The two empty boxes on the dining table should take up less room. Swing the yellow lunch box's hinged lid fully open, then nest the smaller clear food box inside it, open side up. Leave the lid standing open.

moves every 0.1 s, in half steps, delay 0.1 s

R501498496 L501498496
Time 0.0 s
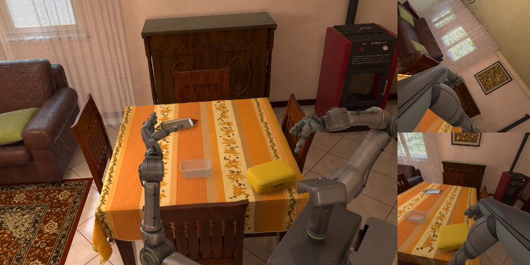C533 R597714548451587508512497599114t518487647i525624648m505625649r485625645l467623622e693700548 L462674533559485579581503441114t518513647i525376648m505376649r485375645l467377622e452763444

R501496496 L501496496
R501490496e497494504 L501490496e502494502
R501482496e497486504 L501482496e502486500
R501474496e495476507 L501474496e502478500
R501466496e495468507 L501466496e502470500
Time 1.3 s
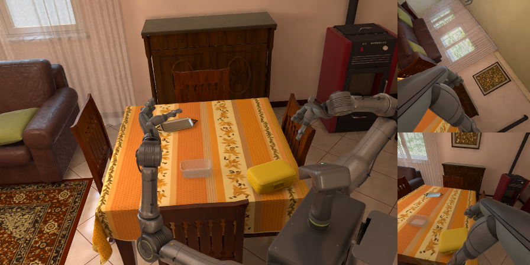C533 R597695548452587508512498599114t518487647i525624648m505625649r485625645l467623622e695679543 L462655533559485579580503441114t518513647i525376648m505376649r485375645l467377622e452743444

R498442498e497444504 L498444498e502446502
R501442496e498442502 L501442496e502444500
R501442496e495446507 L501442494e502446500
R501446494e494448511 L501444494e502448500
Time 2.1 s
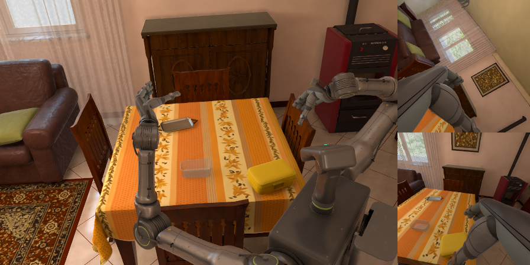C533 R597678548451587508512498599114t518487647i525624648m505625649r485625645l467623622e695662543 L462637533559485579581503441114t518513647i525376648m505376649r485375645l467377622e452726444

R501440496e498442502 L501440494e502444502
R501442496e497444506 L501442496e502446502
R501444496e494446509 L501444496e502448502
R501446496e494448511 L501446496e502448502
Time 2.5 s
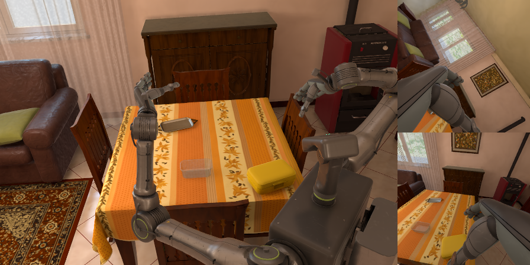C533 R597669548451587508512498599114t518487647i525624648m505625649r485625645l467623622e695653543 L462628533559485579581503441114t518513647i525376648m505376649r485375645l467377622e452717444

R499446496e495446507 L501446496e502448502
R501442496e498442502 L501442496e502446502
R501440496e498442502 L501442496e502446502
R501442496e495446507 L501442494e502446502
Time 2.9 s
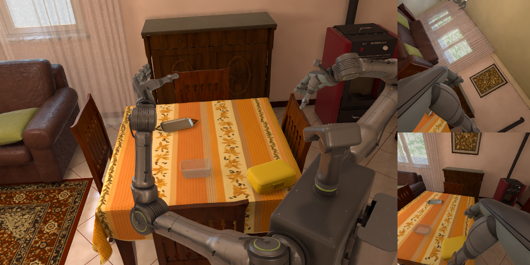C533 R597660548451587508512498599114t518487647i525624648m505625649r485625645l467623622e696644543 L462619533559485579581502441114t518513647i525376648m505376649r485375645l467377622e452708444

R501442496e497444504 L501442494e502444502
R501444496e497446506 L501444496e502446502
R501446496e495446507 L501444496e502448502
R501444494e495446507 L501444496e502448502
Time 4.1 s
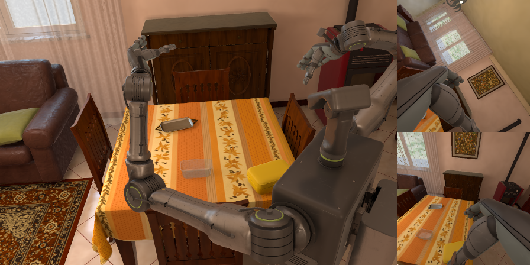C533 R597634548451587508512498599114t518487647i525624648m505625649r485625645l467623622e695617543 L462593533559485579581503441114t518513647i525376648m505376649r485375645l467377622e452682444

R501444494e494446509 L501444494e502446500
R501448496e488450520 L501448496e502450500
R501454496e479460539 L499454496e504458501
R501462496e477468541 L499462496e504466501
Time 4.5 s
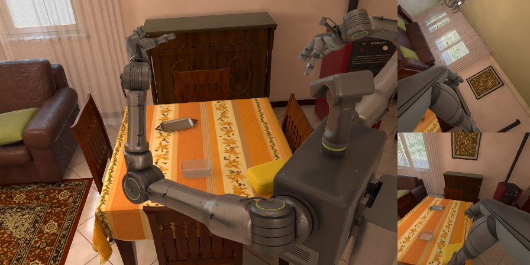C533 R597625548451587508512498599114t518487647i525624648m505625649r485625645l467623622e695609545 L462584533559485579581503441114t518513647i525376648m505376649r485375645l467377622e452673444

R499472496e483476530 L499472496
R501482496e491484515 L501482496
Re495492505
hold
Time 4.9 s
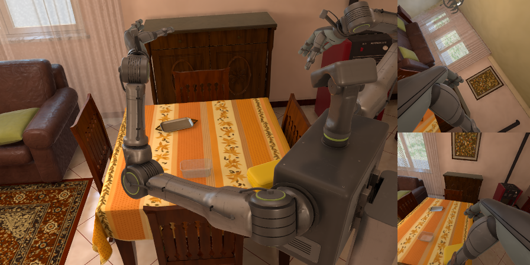C533 R597621548451587508512498599114t518487647i525624648m505625649r485625645l467623622e693606548 L462581533559485579581502441114t518513647i525376648m505376649r485375645l467377622e452670444

hold
R501496496
hold
hold
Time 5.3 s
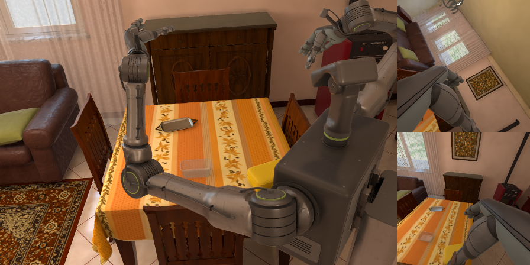C533 R597621548451587508512497599114t518487647i525624648m505625649r485625645l467623622e693606548 L462580533559485579581503441114t518513647i525376648m505376649r485375645l467377622e452670444

hold
Rt500497499i500505498m500502499
Rt499487494i500517491m500510494r500505497l500502499
Rt498478488i500523485m500517489r500515491l499508495
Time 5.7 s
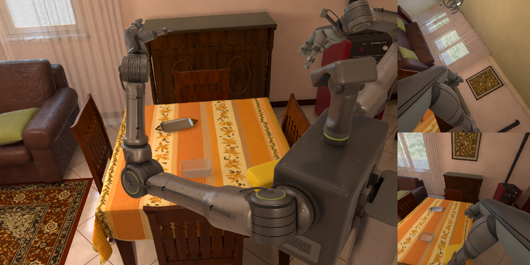C533 R597621548451587508512498599114t518485646i525626648m505626648r485625645l467623622e693606548 L462580533559485579581502441114t518513647i525376648m505376649r485375645l467377622e452670444

Rt501475482i500523482m500524482r500525483l498518486
Rt499483486i500515484m500515487r500523482l498520483
Rt501492492m500509491l498517482
Rt500497495i500504495m500506494r500506493
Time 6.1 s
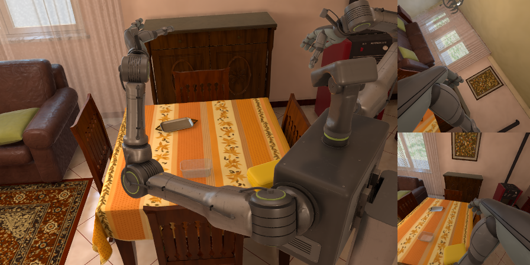C533 R597621548451587508512498599114t517458628i525652628m505649631r485652626l465642607e693606548 L462580533559485579581503441114t518513647i525376648m505376649r485375645l467377622e452670444

Rt501498497l499504495
Rl499503496
Rl499503496
Lt500504499i500495498m500498499
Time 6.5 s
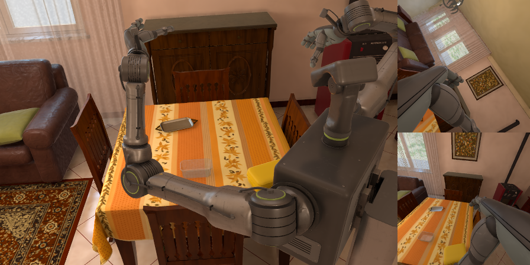C533 R597621548451587508512498599114t518456625i525654625m505655626r485655621l464647601e693606548 L462580533559485579581503441114t518513647i525376648m505376649r485375645l467377622e452670444

Lt499513494i500486493m500490494r500495497l500498499
Lt498521488i500477485m500481488r500489493l499492495
Lt501524482i500476482m500474481r500479486l498482486
Lt502518485i500483483m500484486r500479484l498480483
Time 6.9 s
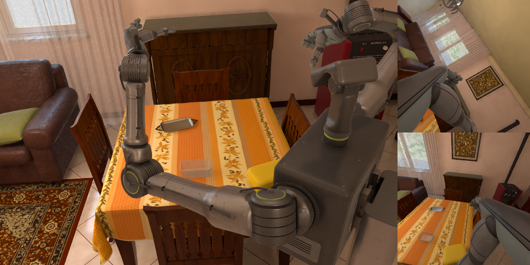C533 R597621548451587508512498599114t518456625i525654625m505655626r485655621l464648600e693606548 L462580533559485579581503441114t517530638i525358639m505360640r485367639l466371619e452670444

Lt501509490m500492492r500487489l498483482
Li500496495m500496495r500493493
Lr500494495
R498498498t500502501i500498502m500499502r500499502l501498503 Lm500498498
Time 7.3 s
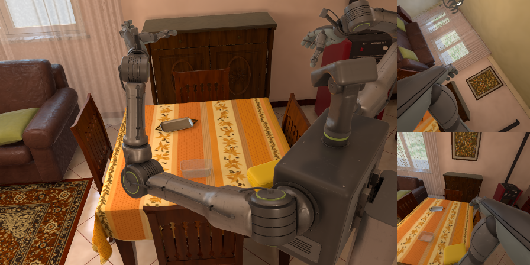C533 R597621548451587508512498599114t518456625i525654625m505655626r485655621l464648600e693606548 L462580533559485579581503441114t518543625i525346626m505347627r485348625l464353602e452670444

R491510507499498496500t500506504i500495505m500495505r500495505l501496504 Ll499497496
R479524517495496491500m500495505r500495505
R467540527494492487500t500502502i500498502m500498502r500495504
R459552536492492485500t500504503i500498501m500498500
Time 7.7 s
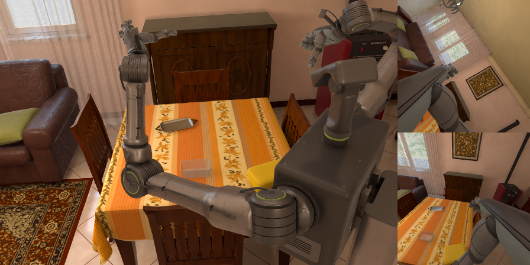C533 R595623550454588506510499599114t518461628i525650629m505650630r485651626l465644604e691606550 L462580533559485579581503441114t518543625i525346625m505346626r485344622l464352600e452670444

R457558537492490485500t500501500i500499501m500498501r500499501l499503497
R456566541491490484500t500503502i500498501m500499501l500501500
R459572540490488486500t500507505i500495503m500498502
R461576540492488486500t500500501i500499501m500500501l500501499e466520543
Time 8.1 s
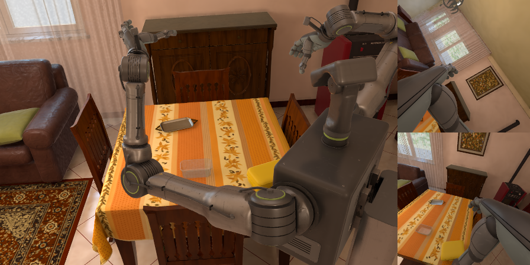C533 R589633556462592499505503600114t518464631i525648631m505649631r485649628l464646602e686607556 L462580533559485579581502441114t518543625i525346625m505346626r485344622l464351599e452670444

R465574537494490489500l500499501e471524540
R472568534495490491500e467544551
R477560527497492493500i500501500e451574575
R480560525497492493500e448586578
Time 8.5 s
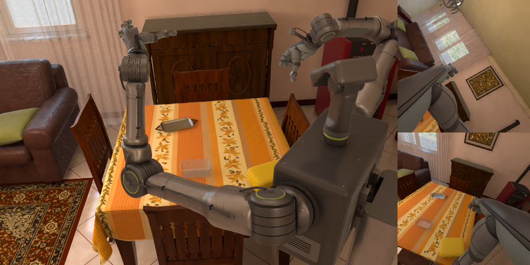C533 R583645563468594492499508600114t518464631i525647631m505649632r485649628l464645604e680613564 L462580533559485579581502441114t518543625i525346625m505346626r485344622l464351599e452670444

R477574531495490491500e464572557
R474590536495488491500e470576548
R473608538495486491500
R473620538495486493500
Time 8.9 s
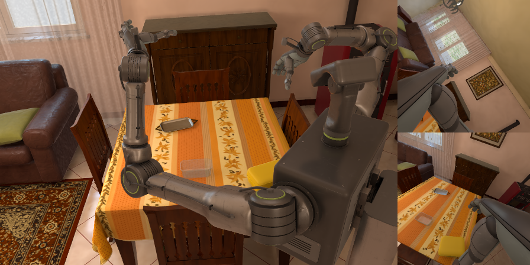C533 R579657568473595488493511599114t518463631i525648632m505649632r485649628l464645604e675625573 L462580533559485579581502441114t518543625i525346625m505346626r485344622l464351599e452670444

R475630538497486495500
R478636537498486498500
R482640532500486498500
R486642524500486498500
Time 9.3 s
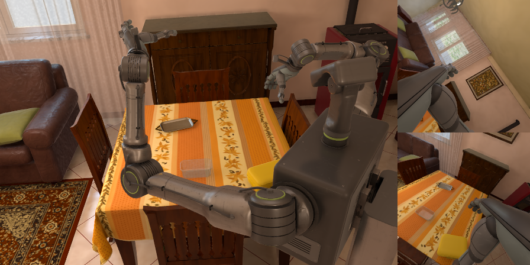C533 R574678574477596483485514598114t518463631i525648632m505649632r485649628l464645604e673643578 L462580533559485579581502441114t518543625i525346625m505346626r485344622l464351599e452670444

R489644518502486500500
R490646512504488501500
R493646505508488503500
R496646499510490504500
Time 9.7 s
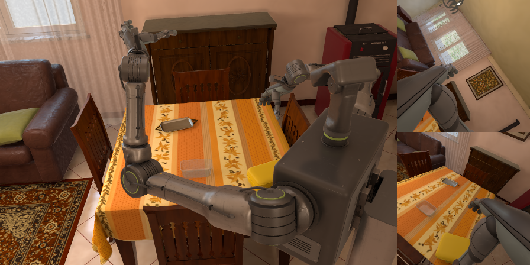C533 R572701578479596481478514596114t518463631i525648632m505649632r485649628l464645604e672671578 L462580533559485579581502441114t518543625i525346625m505346626r485344622l464351599e452670444

R497646493511490504500
R498646487511492504500
R499646484511492504500
R499646482513492504500
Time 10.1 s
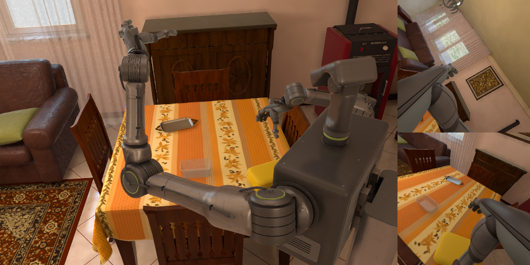C533 R571725578477596485472509595114t518463631i525648632m505649632r485649628l464645604e673703566 L462580533559485579581503441114t518543625i525346625m505346626r485344622l464351599e452670444

R499642482513494504500
R499634482513494504500
R499618484511496504500
R498596486510496502500
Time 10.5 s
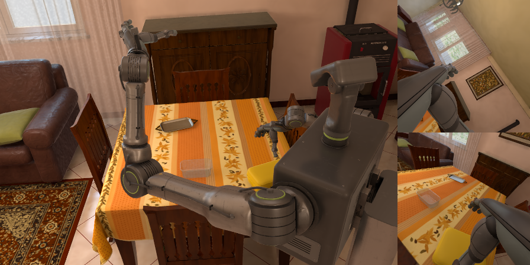C533 R571747576476596490468502595114t518463631i525648632m505649632r485649628l464645604e673729543 L462580533559485579581503441114t518543625i525346625m505346626r485344622l464351599e452670444

R500566488
R499536492
hold
R500502498502500500500
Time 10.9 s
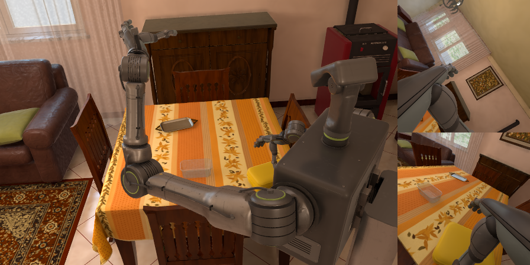C533 R571758574475597492466499594114t518463631i525648632m505649632r485649628l464645604e672737533 L462580533559485579581503441114t518543625i525346625m505346626r485344622l464351599e452670444

hold
hold
R500510498
R500524502
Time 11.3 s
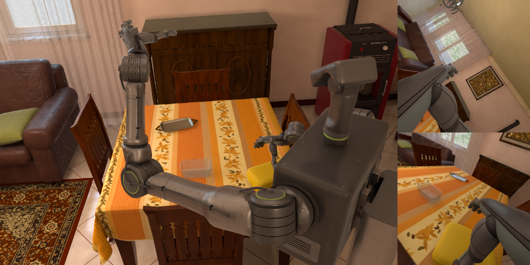C533 R571759575475597493466498594114t518463631i525648632m505649632r485649628l464645604e672738533 L462580533559485579581503441114t518543625i525346625m505346626r485344622l464351599e452670444

R499552506
R496572511
R498586512
R498590510
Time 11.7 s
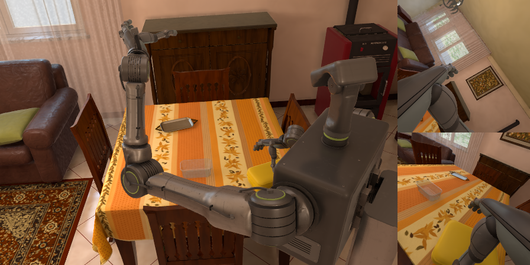C533 R570767576475597493466499594114t518463631i525648632m505649632r485649628l464645604e670742526 L462580533559485579581503441114t518543625i525346625m505346626r485344622l464351599e452670444

R499586506
R500580502
R500566500
R500550498
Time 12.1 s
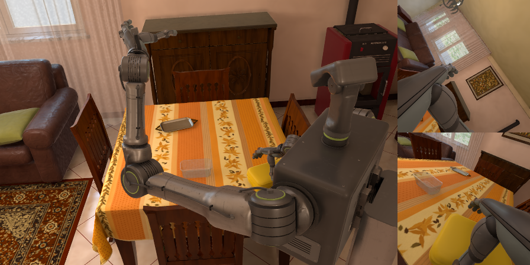C533 R570781577475597493466499594114t518463631i525648632m505649632r485649628l464645604e668747517 L462580533559485579581503441114t518543625i525346625m505346626r485344622l464351599e452670444

R500530498
hold
hold
hold
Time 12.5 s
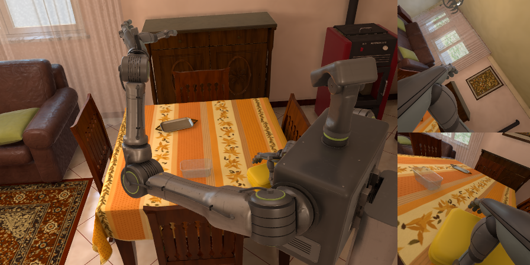C533 R570787578475597493466498594114t518463631i525648632m505649632r485649628l464645604e667748515 L462580533559485579581503441114t518543625i525346625m505346626r485344622l464351599e452670444

hold
hold
hold
R501494494
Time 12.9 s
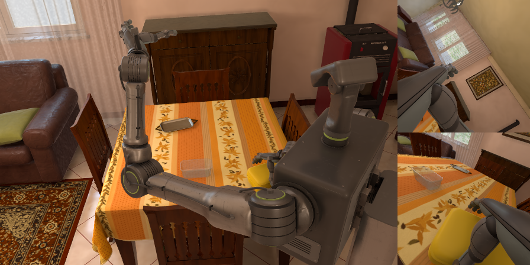C533 R570787578475597493466498594114t518463631i525648632m505649632r485649628l464645604e667748515 L462580533559485579581503441114t518543625i525346625m505346626r485344622l464351599e452670444

hold
hold
hold
hold
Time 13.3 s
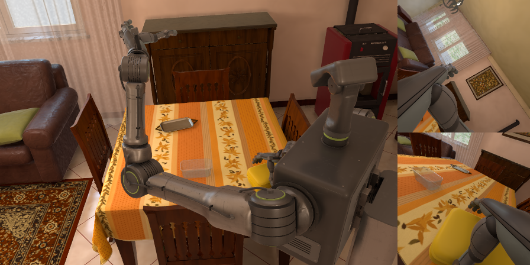C533 R570786577475597493466498594114t518463631i525648632m505649632r485649628l464645604e668748514 L462580533559485579581503441114t518543625i525346625m505346626r485344622l464351599e452670444

R498498500t500502504i500496503m500497503r500497503l501499501
R498498502t500504505i500495505m500495505r500495504l501497503
Rt500504504i500495505m500494505r500495504
Rt500503501i500494504m500494504r500495504l501498503
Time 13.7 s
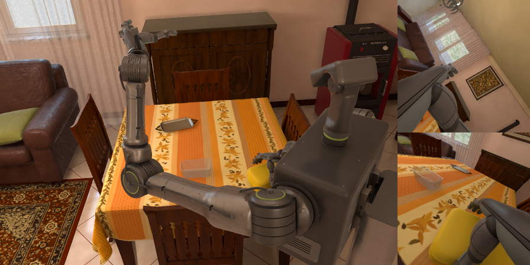C533 R570786578475597493466498594114t518466635i525644635m505645636r485645631l465643606e667748515 L462580533559485579581503441114t518543625i525346625m505346626r485344622l464351599e452670444

Rt500502501i500493505m500494504r500495504l501498502
Ri500494504m500495504r500495504l501498503
Rt500501501i500495504m500495504r500495504l501497503
Rt500501500i500494503m500495503r500495504l500496504
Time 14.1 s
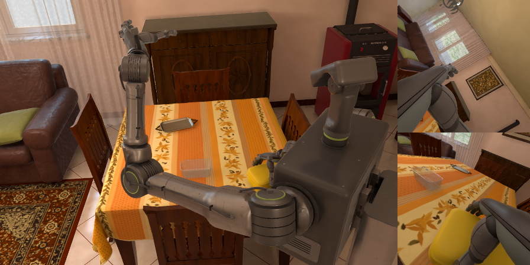C533 R570786578475597493466498594114t518469637i525636641m505638641r485639636l466640609e667748515 L462580533559485579581503441114t518543625i525346625m505346626r485344622l464351599e452670444

Rt500503501i500494503m500495503r500495503l500494505
R500498498t500505502i500495503m500495503r500494503l500494505
Rt500505503i500499501m500495503r500495503l500495504
Rt500505503i500503498m500501499r500496503l500495503
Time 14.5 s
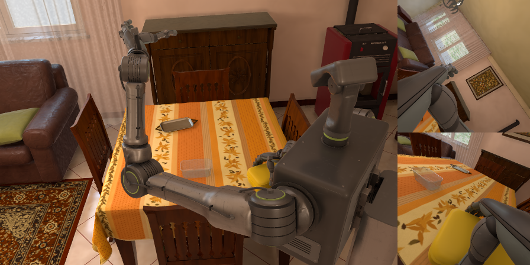C533 R570786578475597493466498594114t518474639i525630645m505632645r485632640l467633616e667748515 L462580533559485579581503441114t518543625i525346625m505346626r485344622l464351599e452670444

Rt500505502i500498501m500499500r499500500l500494504
R500498498t500516505i500490504m500494501r500496501l500494504
Rt500528507i500483505m500490502r500494502l500499501
Rt500531507i500483505m500490502r501494502l500498501
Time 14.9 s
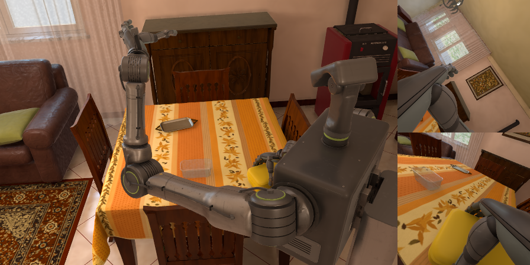C533 R570786578475597493466498594114t520477641i525630645m505631645r485631641l466628619e667748515 L462580533559485579581503441114t518543625i525346625m505346626r485344622l464351599e452670444

Rt498532506i500481505m500488503
Rt497533506r501494502
Ri500480505
Rt496532505m501487502r501493502
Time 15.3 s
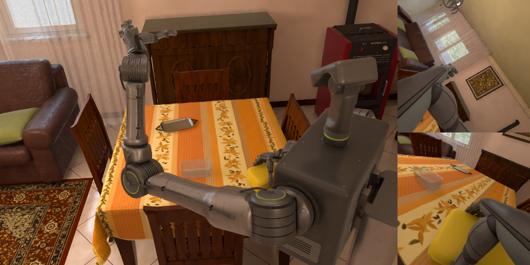C533 R570786578475597493466498594114t520479642i525629645m504631646r485631642l466628619e667748515 L462580533559485579581503441114t518543625i525346625m505346626r485344622l464351599e452670444

hold
hold
hold
R500488498t495532505l501498502 L501512494t500499501i500501501m500500501r500502501l501502502
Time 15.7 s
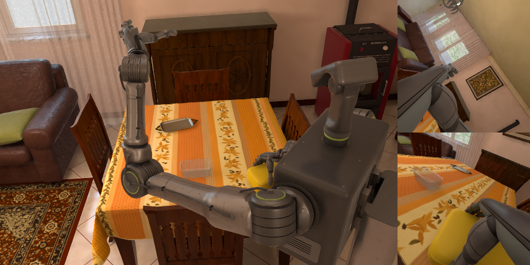C533 R570786578475597493466499594114t520479643i525630645m505631646r485632642l466628619e667748516 L462580533559485579581503441114t518543625i525346625m505346626r485344622l464351599e452670444

R500470498 L501532492500502498500t500495503i500504504m500504504r500506505l502505506
R496440501500500502500t494531504r501492502 L500564486499502494500t500493508i500508508m500508508r500509508l502506506
R491410507499500504500l501494504 L501590480499504492500t500491509i500510509m500510509r500505505l501504505
R477388516494500509500 L502616476498506489500t500496505i500506505m500505505r500505504
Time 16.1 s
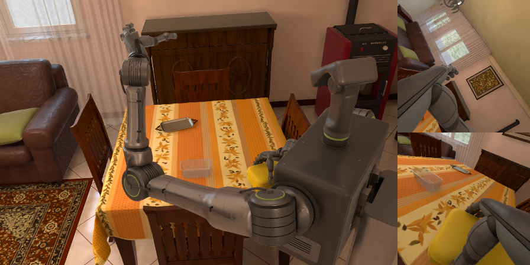C533 R569781578475596492466499594114t520480643i525630645m505632646r485632642l467628619e669746520 L462586533559484579580501440114t518537632i525351631m505351632r485352628l466359608e453677442

R465376528489500514500 L502632474498508489500t500496502i500504503m500504503r500504504
R453374539485498518500t493530504 L502642474496508489500t500498502
R448374546484498520500 L502646476496508489500t500497501i500503502m500502501
R443376549482498521500 L502648476496508489500t500503499i500501501r500501500
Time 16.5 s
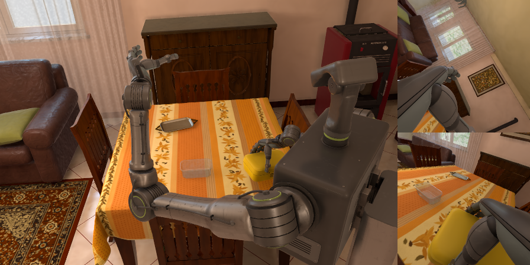C533 R563762583467594487466501594114t520480644i525630645m505632646r485632642l467627620e669734540 L462607529561482577578495438114t518532636i525357636m505357636r485356633l466360609e457698437

R441376547482498523500 L502646474498508489500t500499500
R438376540482498525500 L501646472498506489500t500496503i500503502m500502501
R436376532479500527500t492529504i500479506r501491502 L501646470498508489500t500501499i500500499m500500501
R432378521477500531500 L501646470496508489500t500501500i500500499
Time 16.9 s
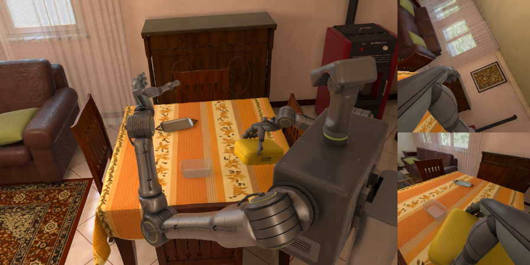C533 R553743590456587477464507593114t520480643i525630645m505632646r485632642l467627620e666720558 L463631526562479576575489435114t518530637i525360638m505358637r485357633l466360609e466718429

R427382510474500532500 L501646470496508489500t500495502i500503501m500502500
R422386495474498536500 L499646469496506489500t500487506i500507504m500505501
R419392484473498538500 L497646469496506489500t500501499i500498500m500499500
R418400470471498540500 L497646469498506489500i500495498
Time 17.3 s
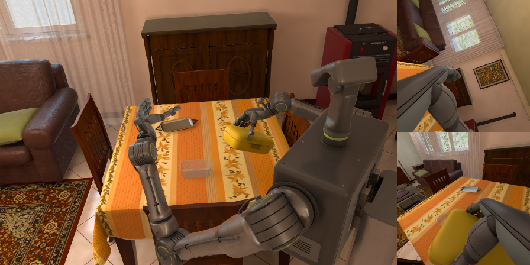C533 R541724591442573465462514591114t518479643i525630646m505631646r485632642l467627620e660712567 L463654522563477574572483433114t518524640i525364639m505361638r485357633l466360609e477734419

R417406462471500540500 L497646469498508489500m500497499
R417410453469500539500 L497646469496508489500
R417412449469500539500 L497644469496508489500
R417414449469498539500 L499636469496506489500
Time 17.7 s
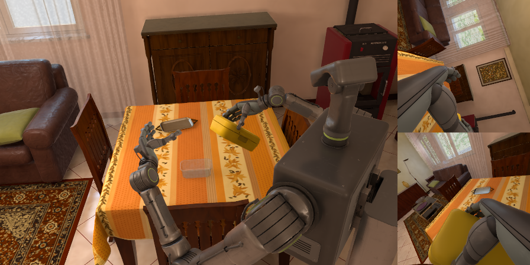C533 R527709585428552454458520589114t518479643i525630646m505631646r485632642l467627620e651715569 L462678517565474572568478430114t518531636i525358636m505357637r485357633l466360609e488745409

R416416447469498539500 L499624471498506489500
R414418443471498540500t495529504r501490503l499495503 L500600478497504491500
R412424434469498539500 L499572482
R410432422471498540500 L500542488498502498500
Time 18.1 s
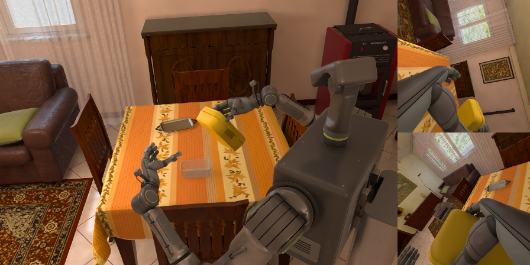C533 R512695577420527447452525584114t517479643i525630646m505631646r485632642l467628619e637722567 L462697514565471570565473429114t518531636i525358636m505357637r485357633l466360609e496750402

R410442412471498538500
R410456399474498534500t496528504r501489503l500495503
R413466392477500531500
R418482385479500527500
